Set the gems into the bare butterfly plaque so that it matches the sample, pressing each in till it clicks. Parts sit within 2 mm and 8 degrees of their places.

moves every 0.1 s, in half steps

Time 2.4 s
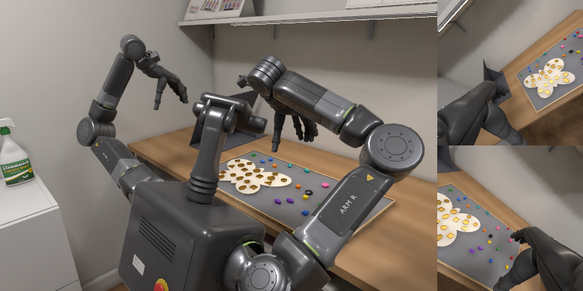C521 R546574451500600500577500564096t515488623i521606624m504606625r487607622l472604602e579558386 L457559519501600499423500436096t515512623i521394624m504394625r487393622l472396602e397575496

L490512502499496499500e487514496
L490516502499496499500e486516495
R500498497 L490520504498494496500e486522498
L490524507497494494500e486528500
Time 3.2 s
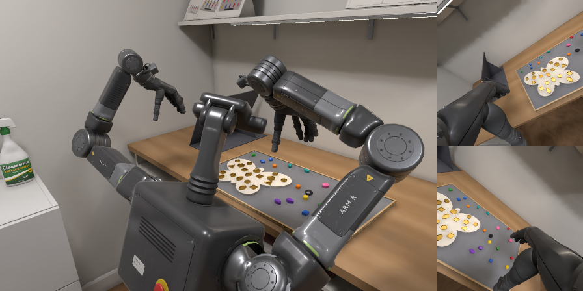C521 R546574451500600500577500564096t515488623i521606624m504606625r487607622l472604602e579558386 L454570522506600495428501431096t515512623i521394624m504394625r487393622l472396602e391584495

L507542504494498494500e493540507
L513544501496500496500e496542510
L521544498496502496500e502540513
L527542495496506496500e506536514
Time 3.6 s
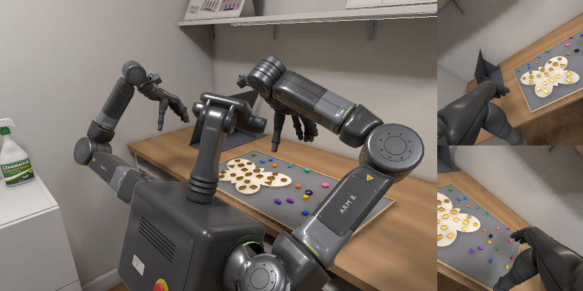C521 R546574451500600500577500564096t515488623i521606624m504606625r487607622l472604602e579558386 L458579523509599491427501431096t515512623i521394624m504394625r487393622l472396602e390592497

L535542492496506496500e509538517
L539540488496508496500e515532519
L543536483497510497500e519530524
L548532479499512499500e520528525
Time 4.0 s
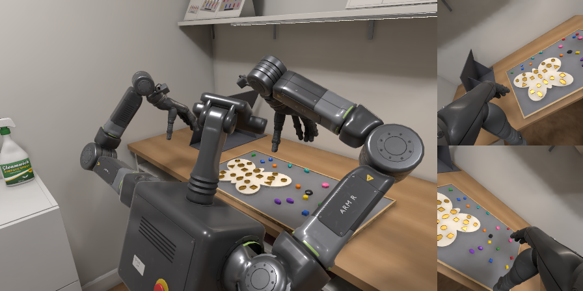C521 R546574451500600500577500564096t515488623i521606624m504606625r487607622l472604602e579558386 L466587521511599488423501436096t515512623i521394624m504394625r487393622l472396602e393599501

L553530476500512500500e523518525
L553528473501512501500e523514522
L552524469504514501500
L549520466506514503500
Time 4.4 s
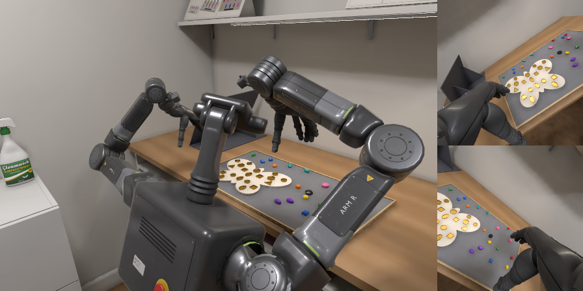C521 R546574451500600500577500564096t515488623i521606624m504606625r487607622l472604602e579558386 L476593516509599489418501443096t515512623i521394624m504394625r487393622l472396602e398602505

L549516463506514503500e526500519
L543514464506514503500e529498519
L539514462506512503500e526498519
Re500502500 L535514467507510504500e516486510
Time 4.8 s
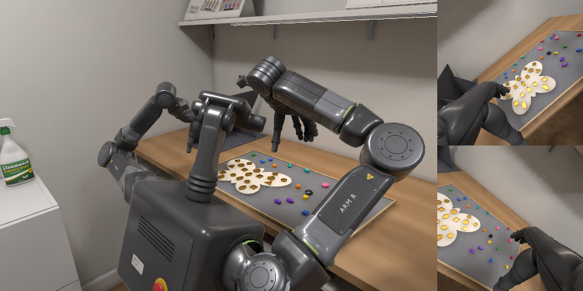C521 R546574451500600500577500564096t515488623i521606624m504606625r487607622l472604602e579557385 L484597509506600492413501450096t515512623i521394624m504394625r487393622l472396602e403602510

Re499500499 L532510470507510504500e511480505
L528508468507510504500e510480501
L525508468509510505500e513484504
L519506474507508504500e511484503
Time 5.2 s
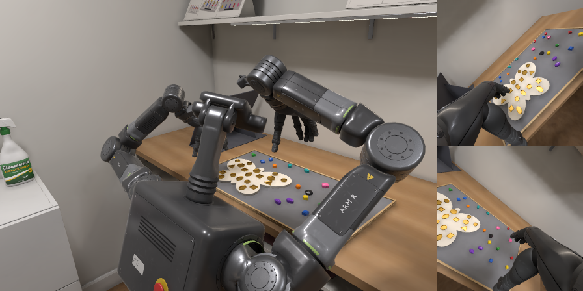C521 R546574451500600500577500564096t515488623i521606624m504606625r487607622l472604602e579557385 L489599505502600497410500456096t515512623i521394624m504394625r487393622l472396602e406599511

L514506480506504503500e507490501
L509504481506504503500e507490501
L507502487e504492501
L504500490501502501500
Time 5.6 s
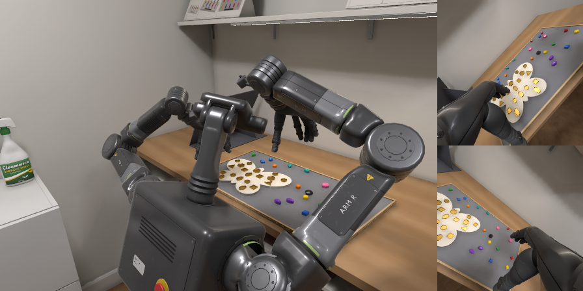C521 R546574451500600500577500564096t515488623i521606624m504606625r487607622l472604602e579557385 L491600502500600500409500458096t515512623i521394624m504394625r487393622l472396602e408596512

hold
hold
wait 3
L500496497
L500494494
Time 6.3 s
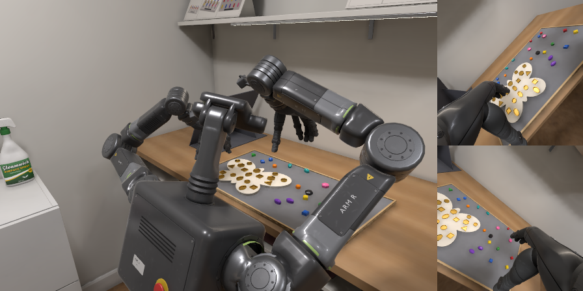C521 R546574451500600500577500564096t515488623i521606624m504606625r487607622l472604602e579557385 L491600502500600500409500458096t515512623i521394624m504394625r487393622l472396602e408596512

hold
hold
hold
hold
Li499500500m500513500r500505501
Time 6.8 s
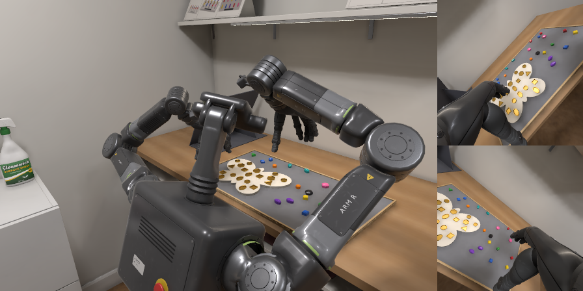C521 R546574451500600500577500564096t515488623i521606624m504606625r487607622l472604602e579557385 L491600501500600500409500458096t515512623i521394624m504394625r487393622l472396602e408596512

Li496500500m500539491r500528499l501515506
Li495500500m501556468r501560478l505546502
Li496500500m502544454r502557452l507562477
Lm502520462r505531448l505545454
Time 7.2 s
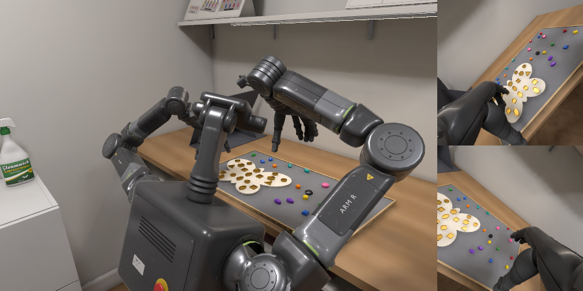C521 R546574451500600500577500564096t515488623i521606624m504606625r487607622l472604602e579557385 L491600501500600500409500458073t515512623i516395624m505455586r490459586l477456592e408596512

Lm501505481r502506469l503516459
Lr500500490l501501482
Lr500500498
R503498494 L496498502t500496501i499509501m500500499l501499497
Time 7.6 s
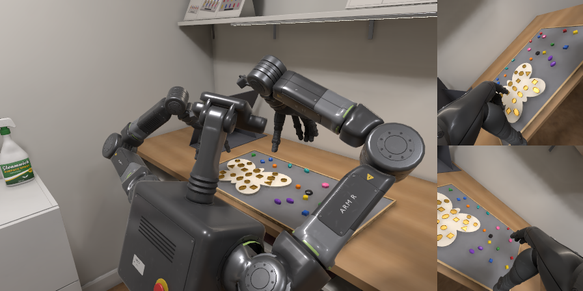C521 R546574451500600500577500564096t515488623i521606624m504606625r487607622l472604602e579557385 L491600501500600500409500458071t515512623i516395624m506457575r490460567l479462563e408596512

R510498484 L490498513500494497500t500490501i499515501r500500499
R519498471e513498466 L481498529498486493500t500488501i500515501
R531498455e517490436 L471498545496480490500t500487500i500513500
R547496439e518484406 L462498558494476486500t500488500i500513500
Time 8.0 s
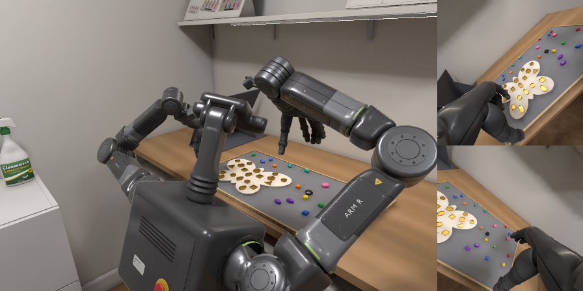C521 R550574445500600500577500564096t515488623i521606624m504606625r487607622l472604602e581557379 L487600508505600498414503450046t515497624i515415625m506457574r490460566l479461560e404599509

R562496421e523494386 L454498572493468485500t500488500i500512500
R573498406e530514382 L448498583492464482500t500488500i500511500
R578498398e533534390 L446498589491462480500t500489500i500505500
R580498399e531546397 L446498592491462480500t500495500i500501500
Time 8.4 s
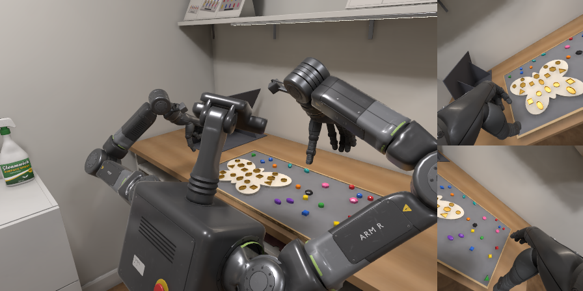C521 R565574428500600500577500564096t515488623i521606624m504606625r487607622l472604602e587559356 L478600525519598494429509430026t515483624i515427625m506457574r490460566l479461560e394606503

R578498400e524550402 L447498590492462482500t500494499i501509498m500500499r500500499l500500499
R577498402e516550405 L450500590492462482500t500501500i500501500m500499500r499500500l500501500
R577500402e509552409 L453500590492462482500t500497500i500500501m500500501e485518483
R573498406e502550416 L454500592491462480500t501486498i501512498m500500499r500500499l500500499e491514489
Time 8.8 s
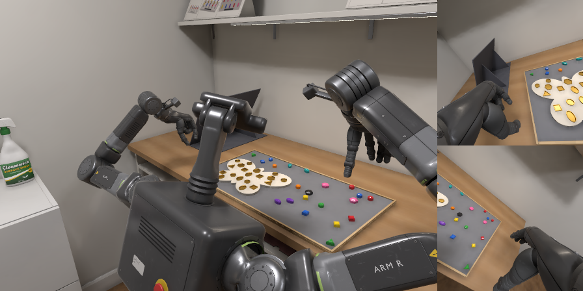C521 R580574409500600500577500564096t515488623i521606624m504606625r487607622l472604602e591569337 L468600543532594495451512414022t515480624i515429625m506456574r490460566l479461560e389610498

R563498419 L456498593491462480500t500499500i499500500m500500501r500499500l500499500e494508494
R549498437 L456500593492462482500t499502500i499496500e497504497
R534498455 L458498593492460482500m500500501r500500501l500500501
R519498471 L463500594492462482500
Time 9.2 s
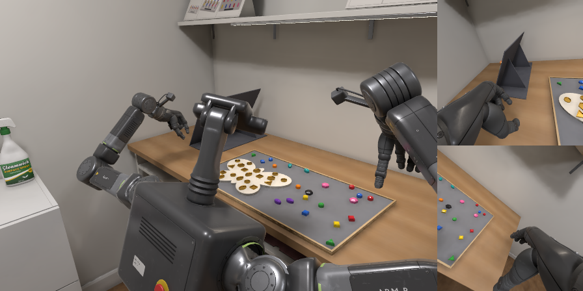C521 R589574398500600500577500564096t515488623i521606624m504606625r487607622l472604602e590576326 L460600562545589499476511404021t515478624i515428625m506456575r490460566l478461560e389611497

R510498484 L464498596491462480500
L466500597491460480500
L470500596492460482500
L474498597494462480500
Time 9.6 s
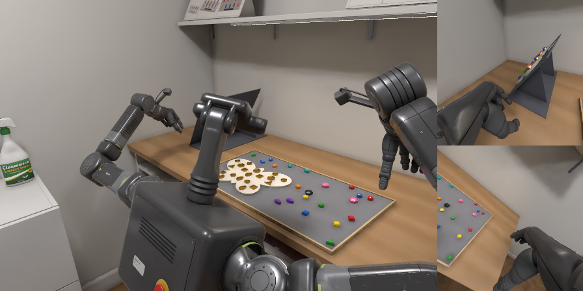C521 R590574397500600500577500564096t515488623i521606624m504606625r487607622l472604602e590577324 L453601582556583507503506400021t515478624i515428625m506456575r490460566l478461560e391609500

L477498594494462480500
L478498595491460480500
L481500595491462480500
L483498597492462482500
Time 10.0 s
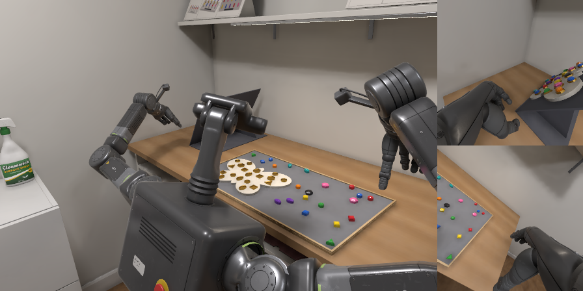C521 R590574397500600500577500564096t515488623i521606624m504606625r487607622l472604602e590577324 L449601601564575517528498404021t515478624i515428625m506456575r490460566l478461560e398605505

L483498597492462482500
L485498594492462482500e565468539
L488498582494466483500e565466537
L492498567495472487500e562468531
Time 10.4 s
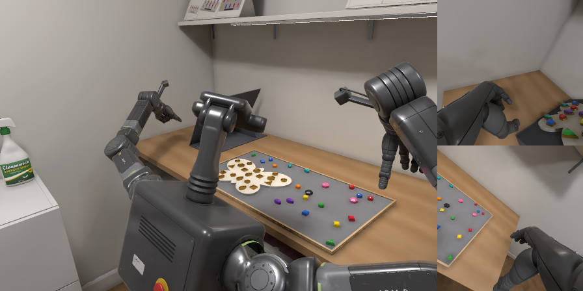C521 R590574397500600500577500564096t515488623i521606624m504606625r487607622l472604602e590576324 L445602620567569528549488414021t515478624i515428625m506456575r490460566l478461560e409599513

L494500550497480492500e553476526
L499498535500488494500e543482519
L502496518500494497500e529490511
Le511494503
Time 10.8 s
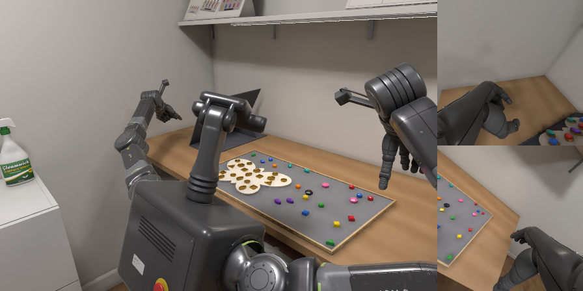C521 R590574397500600500577500564096t515488623i521606624m504606625r487607622l472604602e590577324 L445602626567567532555485418021t515478624i515428625m506456575r490460566l478461560e418595516

hold
hold
hold
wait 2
R498498496
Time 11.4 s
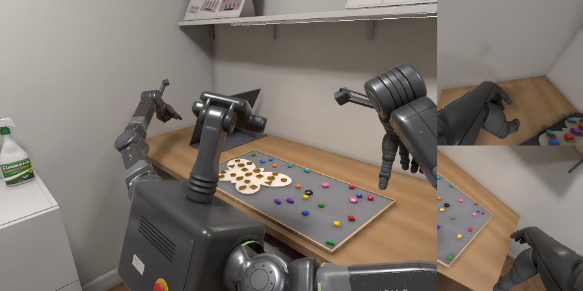C521 R590574397500600500577500564096t515488623i521606624m504606625r487607622l472604602e590577324 L445602626567567532555485418021t515478624i515428625m506456575r490460566l478461560e418595517

hold
hold
hold
L502498483
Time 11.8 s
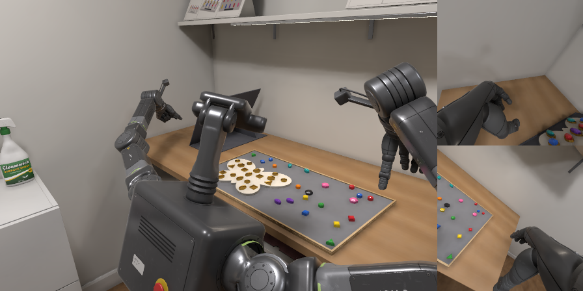C521 R590574397500600500577500564096t515488623i521606624m504606625r487607622l472604602e590576324 L445602626567567532555485418021t515478624i515428625m506456575r490460566l478461560e418595517

L506502467
L509506447501502501500
L517508430502506504500
L526510409503518511500
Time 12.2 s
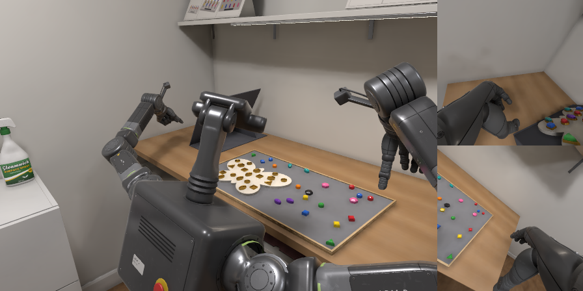C521 R590574397500600500577500564096t515488623i521606624m504606625r487607622l472604602e590576324 L447604618566568532554487417021t515478624i515428625m506456575r490460566l478461560e407600512

L538510396505528518500
L550508390505536524500
L560506391505538524500e467520474
L568502396505538524500e481514485
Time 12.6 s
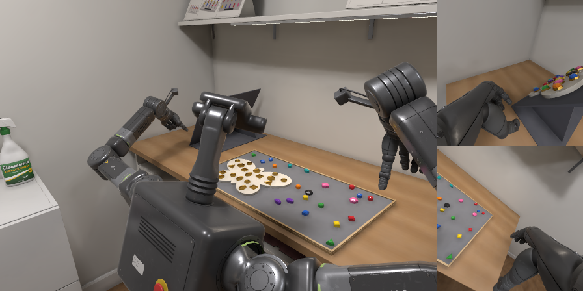C521 R590574397500600500577500564096t515488623i521606624m504606625r487607622l472604602e590577324 L457607595560577520535497406021t515478624i515428625m506456575r490460566l478461560e396605504

L578500403505538524500e494506494
R500496497 L588494410505538524500e507496507
L594494416505538524500
L601494423505538524500
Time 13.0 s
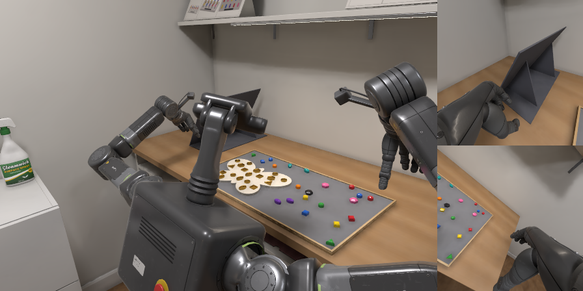C521 R590574397500600500577500564096t515488623i521606624m504606625r487607622l472604602e590577324 L474607577550586510511505401021t515478624i515428625m506456575r490460566l478461560e397605505

L604494431506536525500
L610496436506536525500e558474538
Re499498499 L613496442505536524500e566466538
L616498448505536524500e576462539
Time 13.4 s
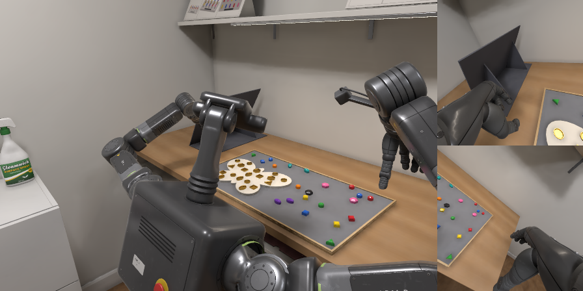C521 R590574397500600500577500564096t515488623i521606624m504606625r487607622l472604602e590576324 L496607566537593502485508401021t515478624i515428625m506456575r490460566l478461560e407601512

L616500453506536525500e586462540
L618504458506536525500e593464536
L619506462505536524500e598466530
L619512465506534522500e604468524
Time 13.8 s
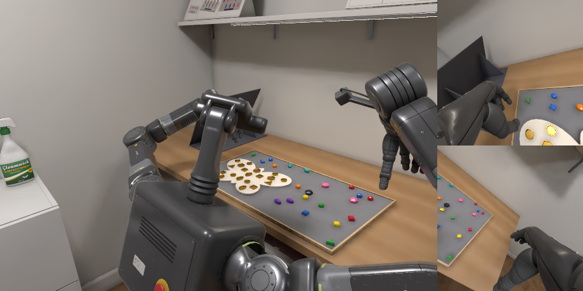C521 R590574397500600500577500564096t515488623i521606624m504606625r487607622l472604602e590577324 L519609558520598498461507408021t515478624i515428625m506456575r490460566l478461560e425593519

L621518469506534522500
L620526473508536524500
L611536476506534522500
L589546482506526517500
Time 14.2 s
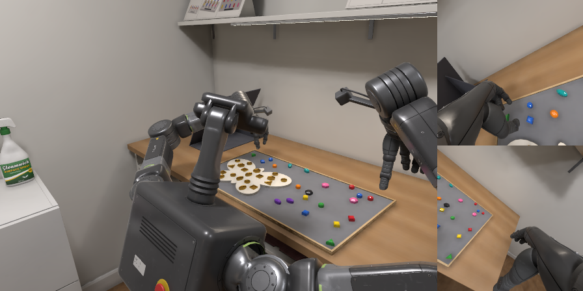C521 R590574397500600500577500564096t515488623i521606624m504606625r487607622l472604602e590577324 L541615553503600499440502420021t515478624i515428625m506456575r490460566l478461560e447589522

L565548487503518511500
L537544493
L517534497
L504520498501500499500
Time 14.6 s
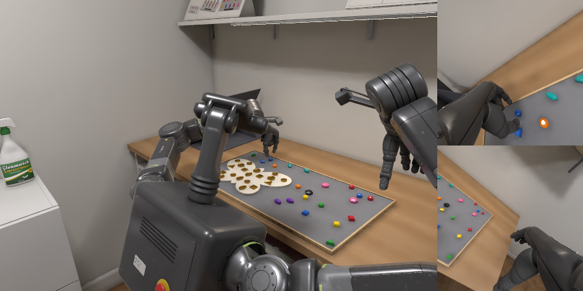C521 R590574397500600500577500564096t515488623i521606624m504606625r487607622l472604602e590577324 L548623552499600500435500424021t515478624i515428625m506456575r490460566l478461560e455591522

hold
hold
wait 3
L497498500
hold
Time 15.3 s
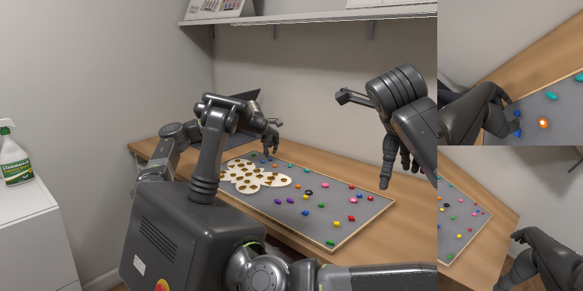C521 R590574397500600500577500564096t515488623i521606624m504606625r487607622l472604602e590577324 L548624552500600501435500424021t515478624i515428625m506456575r490460566l478461560e455592522

hold
hold
L499512501t500495500i500505500
L497526503t500489500i500511500e499506501
L496530502t501489500i501511500
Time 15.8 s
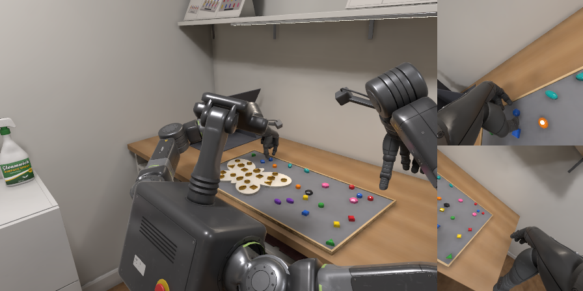C521 R590574397500600500577500564096t515488623i521606624m504606625r487607622l472604602e590577324 L548627553500600501435500424014t515474624i515433625m506457574r490460566l478461560e455593522

L497520500499500499500t501497500i501503499m500500499r500500499l501500499
L499512499t500501500i500501500m500500499r500499500l501500500
Lt500501500i500502500
L499504499t500497499i500505499m500500498r500500498l500500498
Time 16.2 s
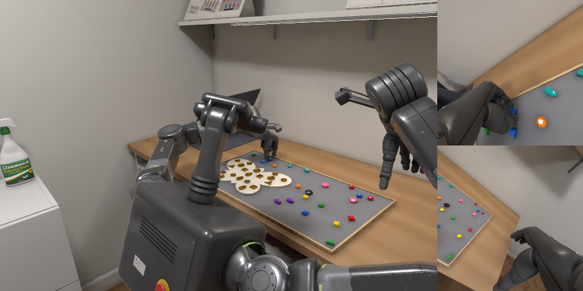C521 R590574397500600500577500564096t515488623i521606624m504606625r487607622l472604602e590577324 L548629553501600500435501424008t515470624i516438625m506457574r490459566l479461560e454594522

Lm500500497r500500497
Lm500500497r500500497l500500497
Lm500500497r500500497l500500497
Li501504499m500500497
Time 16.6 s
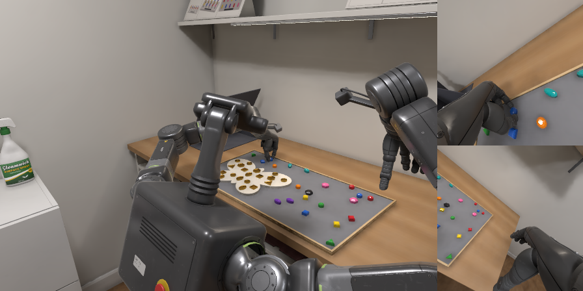C521 R590574397500600500577500564096t515488623i521606624m504606625r487607622l472604602e590577324 L548629553501600500435501424006t515469623i515439625m506456570r490460562l479461556e454594522

L496500499t500496500i501506499m500500497r500499498l501499498
L496492499t500496499m500500497r500499498l501499498
L496478499499504501500i501507498m500500497r500499498
L494462497500510500500t500494498m500499498r500499498l500499498
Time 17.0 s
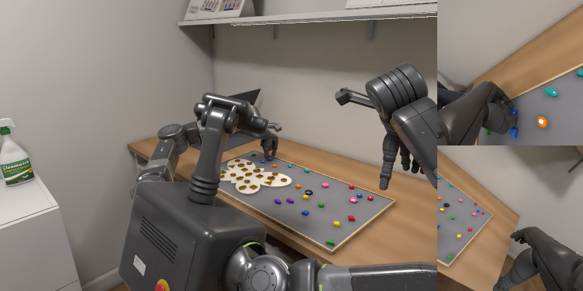C521 R590574397500600500577500564096t515488623i521606624m504606625r487607622l472604602e590577324 L548629553500600500435500424006t515469624i516440625m507456567r490459560l479460554e454593522

L481452491500520500500m500499498r500499498
L460448481500528500500
L437456470500534500500
L416474461500538500500e414508498
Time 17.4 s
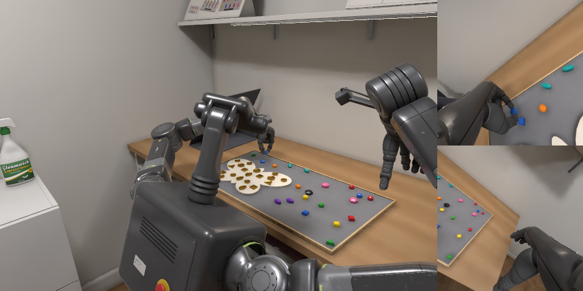C521 R590574397500600500577500564096t515488623i521606624m504606625r487607622l472604602e590577324 L541619550500600500423500437006t515469624i516440625m507455565r490458558l479459552e447592522

L413496461500538500500e409512494
L424510466499534501500e422518492
L448522476499526501500
L471528484499518501500
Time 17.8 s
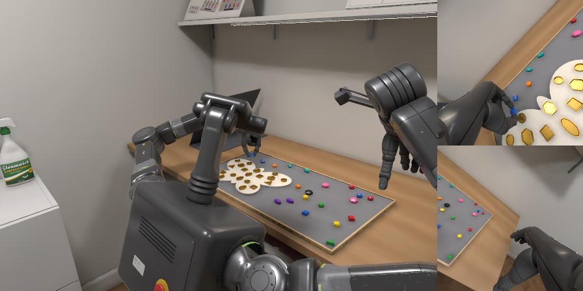C521 R590574397500600500577500564096t515488623i521606624m504606625r487607622l472604602e590577324 L527621543500600501410500456006t515469624i516440625m507455564r490458558l479459552e431595521

L487520490
hold
hold
hold
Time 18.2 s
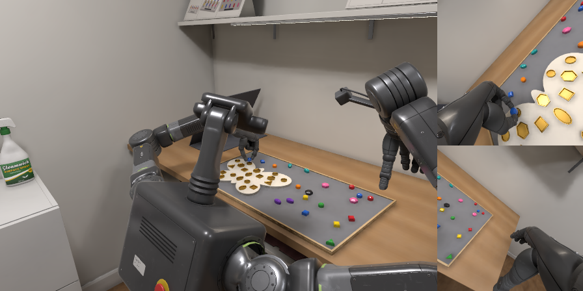C521 R590574397500600500577500564096t515488623i521606624m504606625r487607622l472604602e590577324 L525623542500600500409500459006t515469624i516440625m507455564r490458558l479459552e429597520

hold
L500506500
L501514501
L499516501
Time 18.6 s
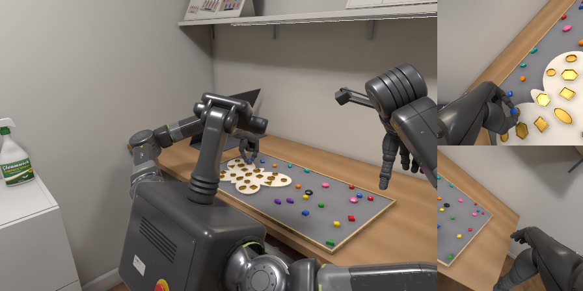C521 R590574397500600500577500564096t515488623i521606624m504606625r487607622l472604602e590577324 L526625543500600500409500459006t515469624i516440625m507455564r490458558l479459552e429597520

L499512501
L499508499499500499500
L497506497
hold
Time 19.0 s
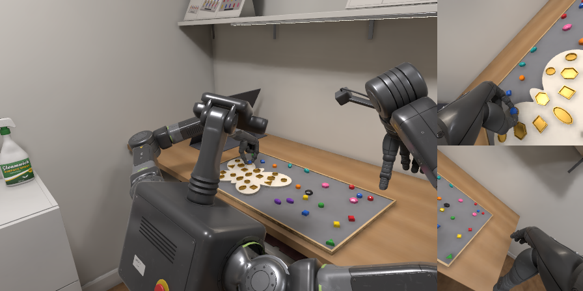C521 R590574397500600500577500564096t515488623i521606624m504606625r487607622l472604602e590577324 L525627543500600499409500459006t515468623i516440625m507455564r490458558l479459552e428598520

L499504499
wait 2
L499500499t501496499i500504499
L499498499t500499500i500501500
L499496499t500501500i500499500
L499492499t500501500i500499500
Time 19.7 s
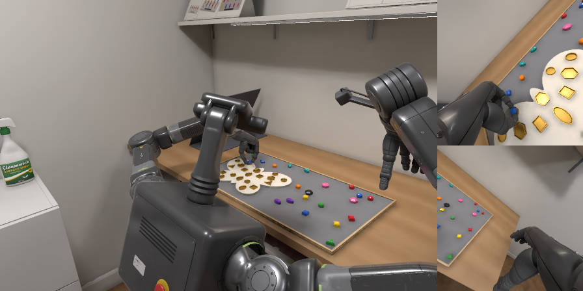C521 R590574397500600500577500564096t515488623i521606624m504606625r487607622l472604602e590577324 L525627543500600499409500459008t515469624i516439625m507455564r490458558l479459552e428598520

L499486499t500502500i500498500
L496478499t500503500i500498500
L484476490i500496500m500500501r500500501l500500501
L473480485t500502500i500496500m500500502r500500502l500502503
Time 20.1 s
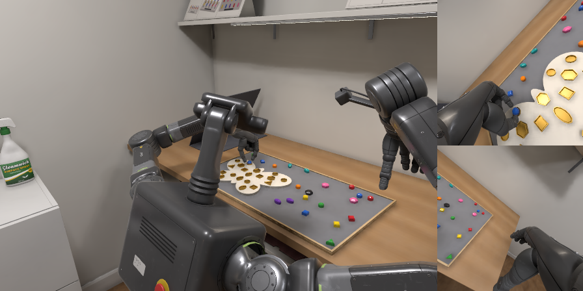C521 R590574397500600500577500564096t515488623i521606624m504606625r487607622l472604602e590577324 L524624542500600499409500459012t515472624i516436625m507455565r490458558l479459553e428597520

L470488485t500502500i499496500m500503505
L477498489m500502505r500503504l500502503
L488508492t500501501m500500503r500502504l501501503
L496512496t500501501m500500502r500502503
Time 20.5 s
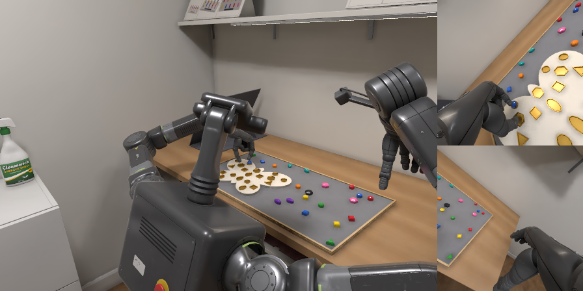C521 R590574397500600500577500564096t515488623i521606624m504606625r487607622l472604602e590577324 L520623540500600499409500459015t515474624i515432625m507457570r490460562l479462557e424598519

L499508499m500500502r500500502
Lr500500502l500500501
Li500499501m500500502
Ll500500501
Lm499499502r500499501l500499501
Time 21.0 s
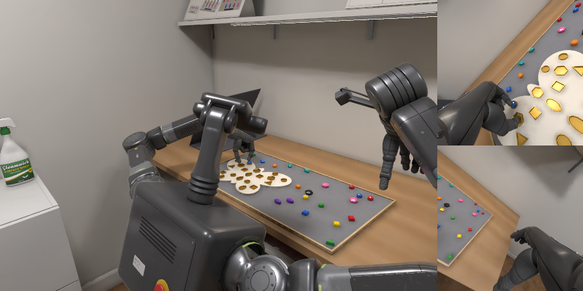C521 R590574397500600500577500564096t515488623i521606624m504606625r487607622l472604602e590577324 L520624540501600500409501459015t515475625i515433625m507458573r491460565l479462559e423599519

L497502497t500504500i500494501
L499496499i500493501
L504486498i500493501
L517472497501502501500i500494500m500500501
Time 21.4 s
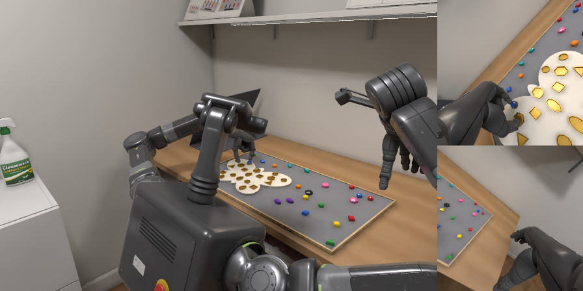C521 R590574397500600500577500564096t515488623i521606624m504606625r487607622l472604602e590577324 L521622540500600499409500459022t515478625i515426626m506457574r491460566l479461559e424598519

L537466493501504501500i500499500
L561472489500506500500i500502500e561472511
L585486487500506500500
L602494486500508500500
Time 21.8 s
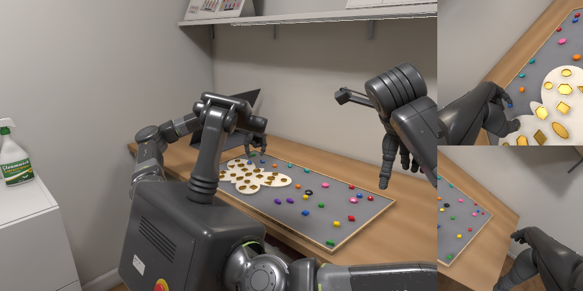C521 R590574397500600500577500564096t515488623i521606624m504606625r487607622l472604602e590576324 L534618538500600499407500463022t515479625i515427626m506457574r491460566l479461559e434594521

L600508488500508500500i499501499
L585516489501506499500
L556524490501504499500
L528524494
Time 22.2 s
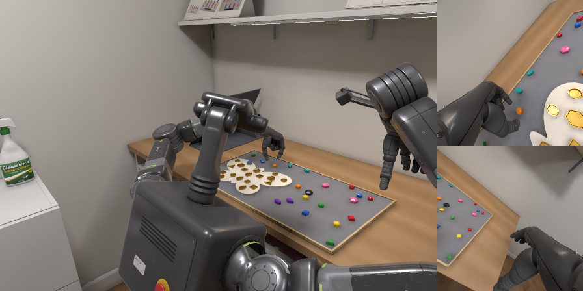C521 R591574397500600500577500564096t515488623i521606624m504606625r487607622l472604602e590577324 L549622537499600499406499467022t515479625i515428625m506457574r491460566l479461559e450593522

L510520498
hold
hold
hold
L499510499t500497500i500502500
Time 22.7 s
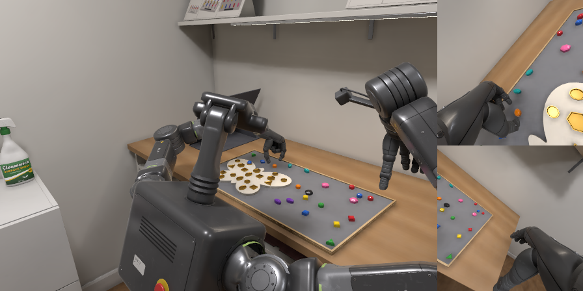C521 R590574397500600500577500564096t515488623i521606624m504606625r487607622l472604602e590576324 L550624537500600500406500467022t515479625i515428625m506457574r491460566l479461559e451594523

L499522499t500491500i500508500
L499526499t500488500i500511500
L499520499501500499500t500497500i500502500
L499512499t501495499i501505499m500500498r499500498l500500498
